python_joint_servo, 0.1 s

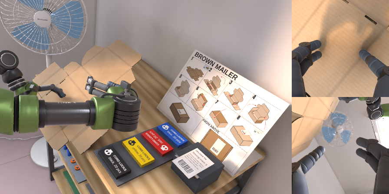R joints 19 5 77 -108 66 8, 541 -140 998, 4 99 -17, -95 9 31, 59, tips 0 -39 145, 12 38 146, -12 38 146. L joints -8 -9 75 46 -56 -9, 477 57 806, 77 -39 -50, -64 -52 -57, 72, tips 0 45 145, 12 -44 147, -12 -44 146. Torso joints 768. Base. Camera 146 -711 1433, 61 57 -56, 74 -65 15
right.servo_j([0.333, 0.095, 1.344, -1.877, 1.144, 0.138])
right.gripper.move(0.059)
right.move_thumb(0.000, -0.039, 0.145)
right.move_index(0.012, 0.038, 0.146)
right.move_middle(-0.012, 0.038, 0.146)
left.servo_j([-0.144, -0.165, 1.312, 0.808, -0.981, -0.166])
left.gripper.move(0.072)
left.move_thumb(0.000, 0.045, 0.145)
left.move_index(0.012, -0.044, 0.147)
left.move_middle(-0.012, -0.044, 0.146)
torso.move(0.768)
base.move(0.000, 0.000, 0.000)

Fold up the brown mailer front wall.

right.servo_j([0.332, 0.096, 1.342, -1.877, 1.143, 0.138])
right.gripper.move(0.060)
right.move_index(0.012, 0.037, 0.147)
right.move_middle(-0.012, 0.037, 0.146)
left.servo_j([-0.158, -0.196, 1.180, 1.119, -0.702, -0.628])
left.gripper.move(0.070)
left.move_thumb(0.000, 0.044, 0.145)
left.move_index(0.012, -0.043, 0.147)
